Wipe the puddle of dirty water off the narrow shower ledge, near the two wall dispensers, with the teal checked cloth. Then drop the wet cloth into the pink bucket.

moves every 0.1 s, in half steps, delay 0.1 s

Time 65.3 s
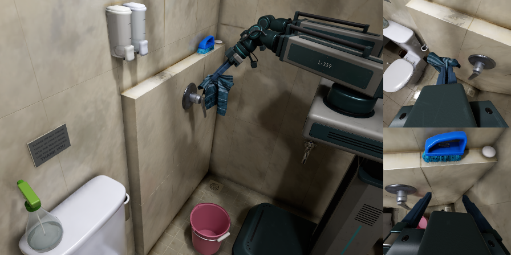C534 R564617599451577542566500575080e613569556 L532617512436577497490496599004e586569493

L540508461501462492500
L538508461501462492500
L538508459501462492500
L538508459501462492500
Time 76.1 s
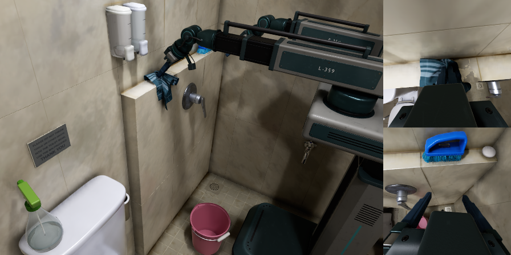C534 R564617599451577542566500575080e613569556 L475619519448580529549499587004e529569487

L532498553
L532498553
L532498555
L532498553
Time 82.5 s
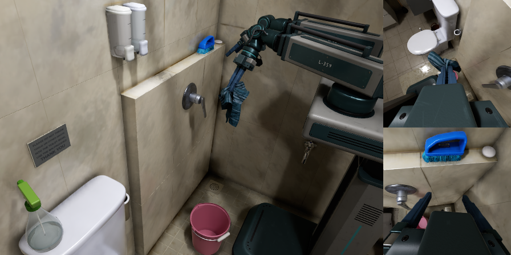C534 R564617599451577542566500575080e613569556 L548621495457583465436500577004e588569496

hold
hold
hold
hold
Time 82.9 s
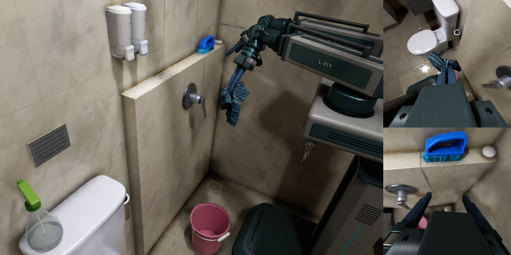C534 R564617599451577542566500575080e613569556 L548621495457583465436500577004e588569496

hold
hold
hold
hold
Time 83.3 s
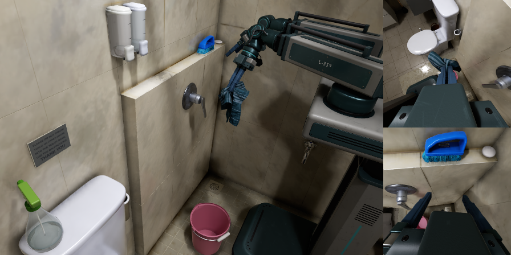C534 R564617599451577542566500575080e613569556 L548621495457583465436500577004e588569496

hold
hold
hold
hold
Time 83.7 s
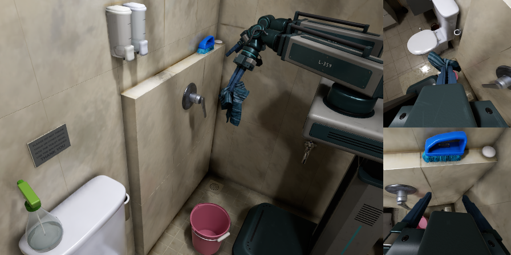C534 R564617599451577542566500575080e613569556 L548621495457583465436500577004e588569496

hold
hold
hold
hold
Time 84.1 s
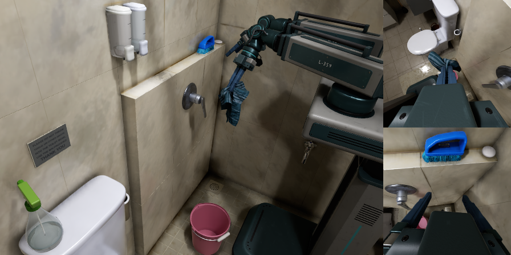C534 R564617599451577542566500575080e613569556 L548621495457583465436500577004e588569496

hold
hold
hold
hold
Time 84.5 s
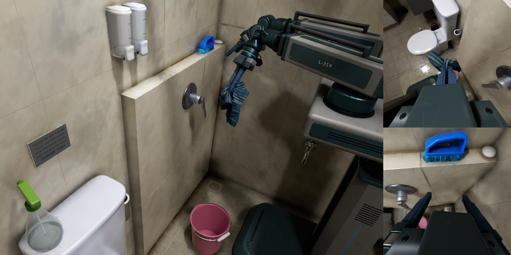C534 R564617599451577542566500575080e613569556 L548621495457583465436500577004e588569496

hold
hold
hold
hold
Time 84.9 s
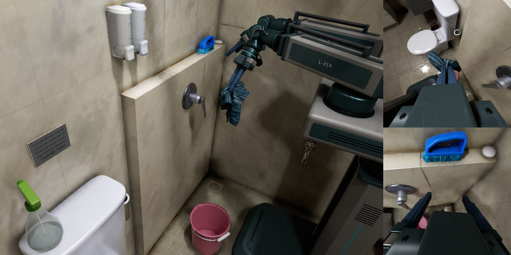C534 R564617599451577542566500575080e613569556 L548621495457583465436500577004e588569496

hold
hold
hold
hold
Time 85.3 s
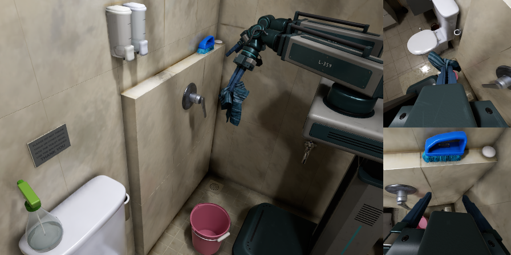C534 R564617599451577542566500575080e613569556 L548621495457583465436500577004e588569496

hold
hold
hold
hold
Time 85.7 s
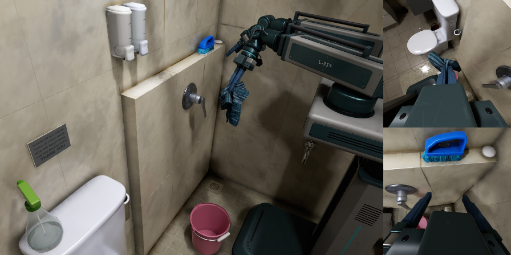C534 R564617599451577542566500575080e613569556 L548621495457583465436500577004e588569496

hold
hold
hold
hold
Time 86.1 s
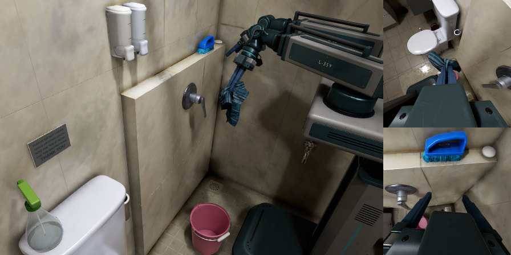C534 R564617599451577542566500575080e613569556 L548621495457583465436500577004e588569496

hold
hold
hold
hold
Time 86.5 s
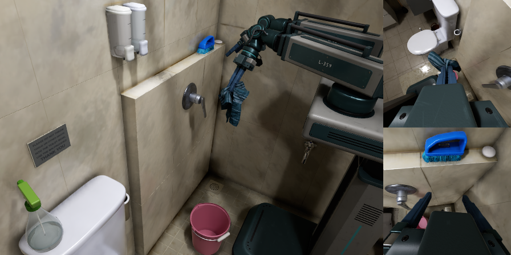C534 R564617599451577542566500575080e613569556 L548621495457583465436500577004e588569496

hold
hold
hold
hold
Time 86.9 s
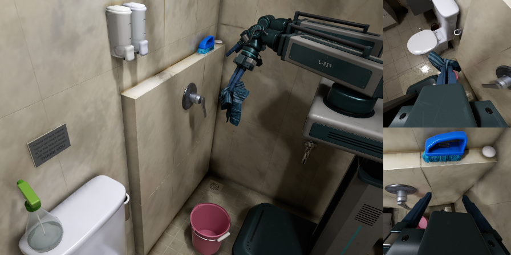C534 R564617599451577542566500575080e613569556 L548621495457583465436500577004e588569496

hold
hold
hold
hold
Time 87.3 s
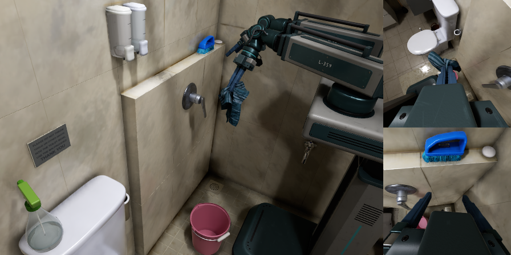C534 R564617599451577542566500575080e613569556 L548621495457583465436500577004e588569496

hold
hold
hold
R502500498 L502500500
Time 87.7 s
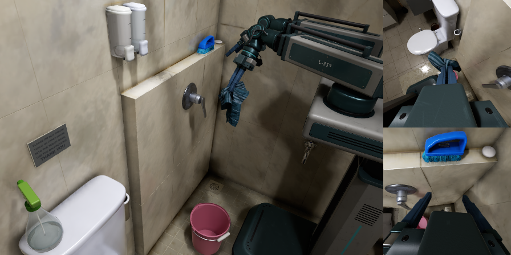C534 R564617599451577542566500575080e613569556 L548621495457583465436500577004e588569496

R502506498 L502506500
R502512498e500516500 L502512498e500516500
R500520500e500522500 L502520498e500522500
R500526500e500530500 L502526498e500530500
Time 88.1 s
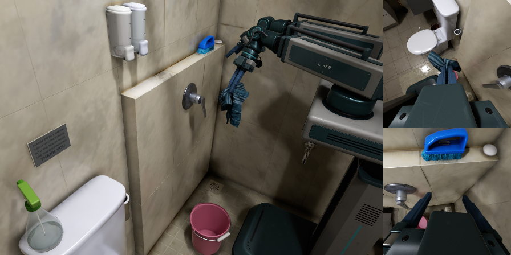C534 R564619599451577542566500575080e613570556 L548623495457583465436500577004e588570496

R502534500e500536500 L502534500e500536500
R502538498e500540500 L500540500e500540500
R502546498e498544500 L500546498e498544498
R500550498e496546503 L502552498e497546496
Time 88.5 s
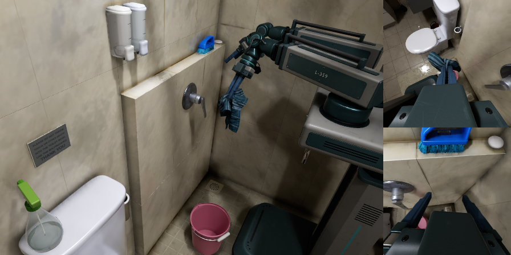C534 R564625599451577542566500575080e613577556 L548630495457583465436500577004e588577496

R500556498e493546505 L502558498e495546495
R502554498e494546503 L502556498e497546496
R502552500e498546502 L502554498e498546498
R502552500e498546502 L502554500e500546500
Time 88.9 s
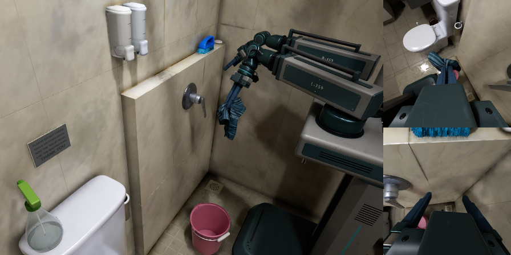C534 R564637599453578541566500575080e612587557 L548641495459584466436500577004e587587496

R500550500e498546500 L502552500e500546500
R500548498e500546500 L500550498e500546500
R502552498e498546500 L500552498e498546498
R502552498e498546500 L502554498e498546498
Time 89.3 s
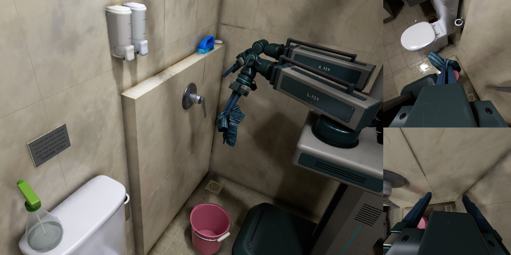C534 R564647599452578541566500575080e612597557 L548651495459584466436500577004e588597496

R502552500e498546502 L502554500e500546498
R502552498e498546500 L502554500e500546500
R502548498e500546500 L500550500e500546500
R500550498e500546500 L500550498e500546500
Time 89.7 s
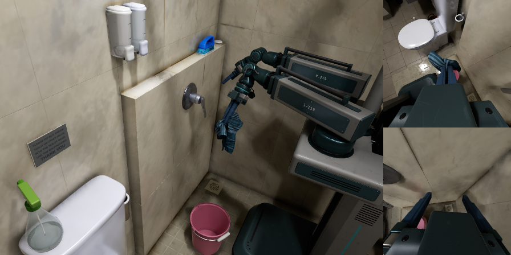C534 R564657599453578541566500575080e612607557 L548662495459585466436500577004e587607496

R500550500e498546502 L502552498e500546498
R500552500e498546502 L502554498e500546498
R502552500e498546502 L502554500e498546498
R502548498e500546500 L502550500e500546500
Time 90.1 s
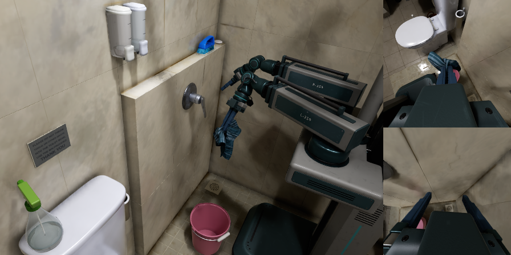C534 R564667599453578541566500575080e612617557 L548672495459585466436500577004e587617496

R502550498e500546500 L502550498e500546500
R502550498e498546500 L500552498e500546498
R500550500e498546502 L500552498e498546498
R500550500e498546500 L500552500e500546500
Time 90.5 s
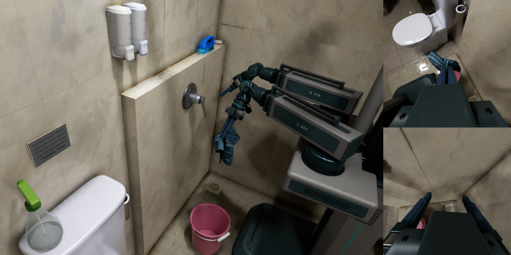C534 R564677599453578541566500575080e612627557 L548681495459584466436500577004e588627496

R500550500e498546500 L502552500e500546500
R502552498e498546500 L502554500e500546498
R502552498e500546500 L502552498e500546498
R502552498e498546500 L500552498e500546498
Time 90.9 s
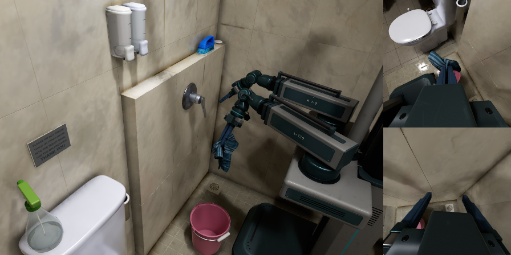C534 R564687599453578541566500575080e612637557 L548692495459585466436500577004e588637496

R500548500e500546500 L500550500e500546500
R500550500e498546500 L502552500e500546500
R502550498e500546500 L502552498e500546498
R502550498e500546500 L502552498e500546498
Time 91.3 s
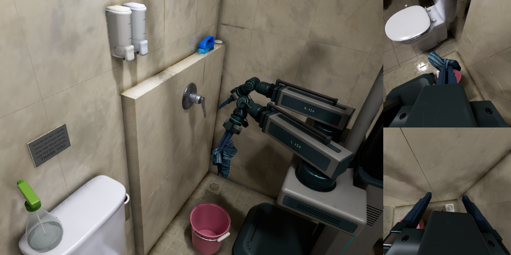C534 R564697599453578541566500575080e612647557 L548701495459584466436500577004e588647496

R502550498e498546500 L500552500e498546500
R500550500e498546502 L500552500e500546500
R500548500e500546500 L502550500e500546500
R500544500e502546500 L502546498e502546502
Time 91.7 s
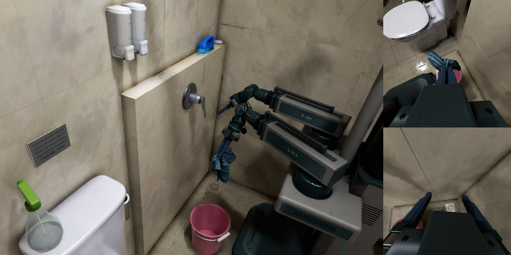C534 R564706599452578541566500575080e612657557 L548710495459584466436500577004e587657496

R502538500e505546495 L502540498e505546503
R502530498e504538497 L500532500e503538504
R502522498e502526498 L500522500e500526502
R500514498e500516500 L500514500e500516500
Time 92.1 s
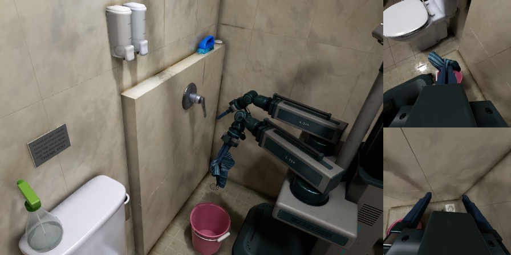C534 R564715599451577542566500575080e613666556 L548719495458583465436500577004e588666496

R500506500e500508500 Le500508500
hold
hold
L502498498
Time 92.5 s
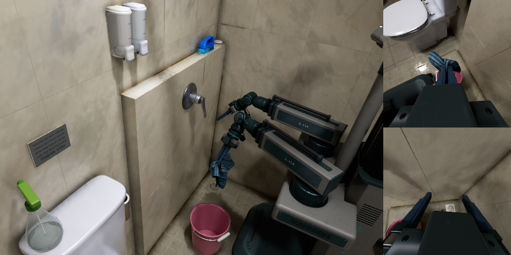C534 R564717599451577542566500575080e613669556 L548721495457583465436500577004e588669496

hold
hold
hold
hold
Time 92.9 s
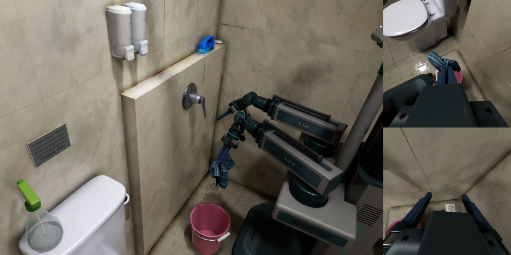C534 R564717599452577542566500575080e613668556 L548721495458583465436500577004e588668496

hold
hold
hold
hold
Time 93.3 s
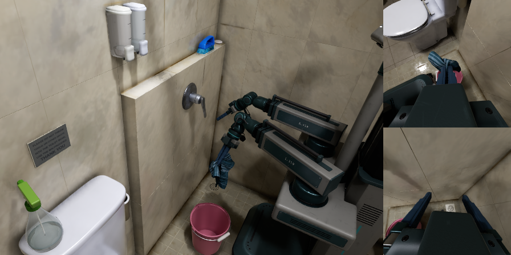C534 R564717599452577542566500575080e613669556 L548721495458583465436500577004e588669496

hold
hold
hold
hold
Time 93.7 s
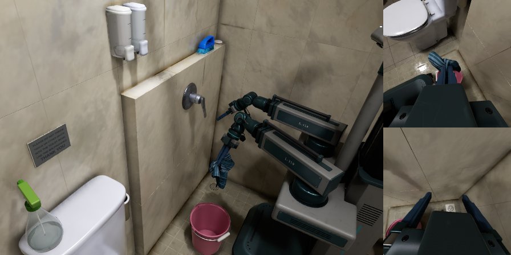C534 R564717599452577542566500575080e613669556 L548721495458583465436500577004e588669496

hold
hold
hold
hold
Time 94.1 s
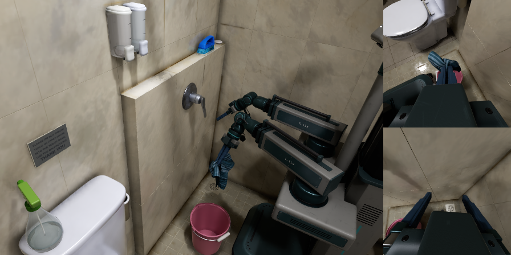C534 R564717599452577542566500575080e613669556 L548721495458583465436500577004e588669496

hold
hold
hold
hold
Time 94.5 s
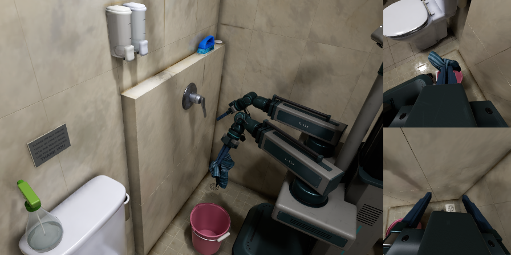C534 R564717599452577542566500575080e613669556 L548721495458583465436500577004e588669496

R502500498 L500500500
R502504498 L500506500
R500512500e500516500 L500514500e500516500
R500522500e500524500 L502522498e500524500
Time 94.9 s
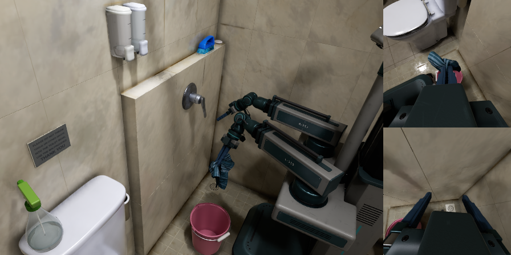C534 R564718599451577542566500575080e613669556 L548722495458583465436500577004e588669496

R500530500e500534500 L502530498e500534500
R502538498e500540500 L500538498e500540500
R502544498e498544500 L500546500e498544500
R500552500e496546503 L500552500e498546498
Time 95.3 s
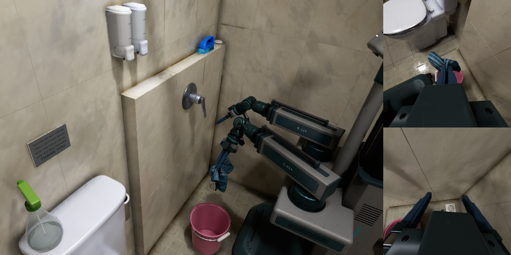C534 R564725599451577542566500575080e613675556 L548729495457583465436500577004e588675496

R500556500e495546505 L502556500e495546497
R500554500e497546505 L502554500e497546496
R502550498e498546500 L502552498e498546498
R502552500e498546500 L500554498e498546498
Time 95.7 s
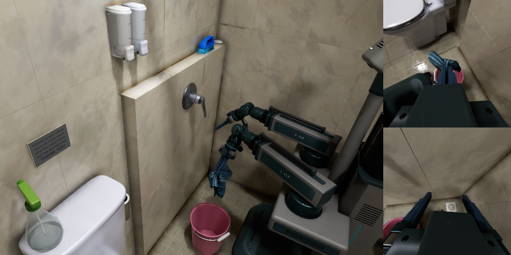C534 R564736599452578541566500575080e612686557 L548740495458584466436500577004e588686496

R500550500e498546500 L500552500e498546498
R500550500e498546500 L500552500e500546500
R500550498e500546500 L502550500e500546500
R502550498e500546500 L502552498e500546500
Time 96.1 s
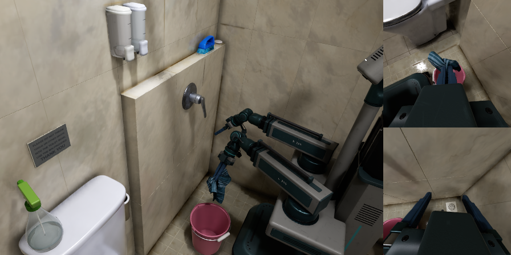C534 R564746599453578541566500575080e612695557 L548750495459584466436500577004e587695496

R502550500e500546500 L502552500e500546498
R500550500e500546500 L500552500e498546498
R500550500e498546500 L500552500e498546500
R500550498e498546500 L500552498e500546498
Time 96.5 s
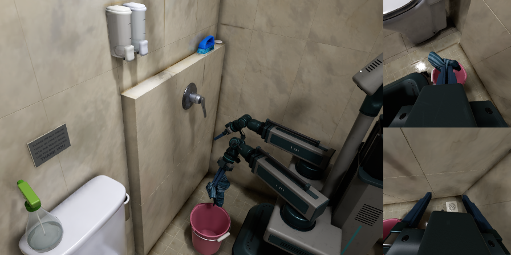C534 R564756599452578541566500575080e612706557 L548760495459584466436500577004e588706496

R502550500e500546500 L500552498e500546498
R500550500e498546500 L500552500e500546500
R500550500e500546500 L502550500e500546500
R500552498e498546500 L502554500e500546498
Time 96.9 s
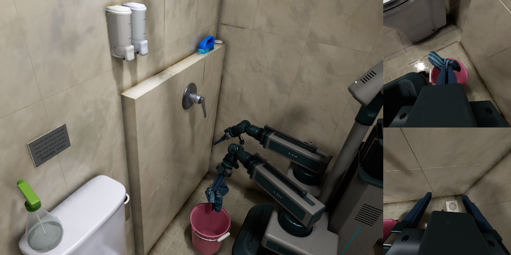C534 R564766599452578541566500575080e612716557 L548770495459584466436500577004e587716496

R502550498e500546500 L502552500e500546498
R502550500e500546500 L500552500e498546498
R500550500e500546502 L500552498e500546500
R500550500e498546500 L500552498e500546498
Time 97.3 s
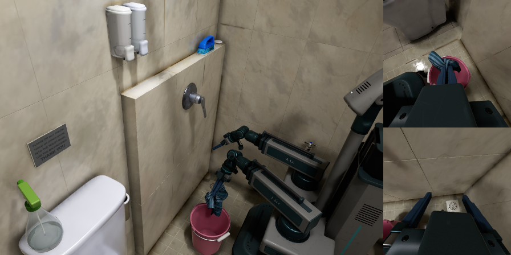C534 R564776599452578541566500575080e612725557 L548780495459584466436500577004e588725496

R500550498e500546500 L500550500e500546500
R502550500e500546500 L500552500e500546500
R500550500e498546502 L502552500e500546500
R500548500e500546500 L502550500e500546500
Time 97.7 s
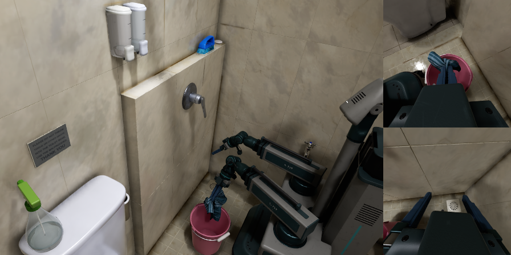C534 R564786599452578541566500575080e612735557 L548790495459584466436500577004e587735496

R500542498e504546497 L500544500e502546502
R502534500e505542495 L500534500e503542504
R502524500e504528497 L500524500e502528502
R500512500e500516500 L500512498e502516500
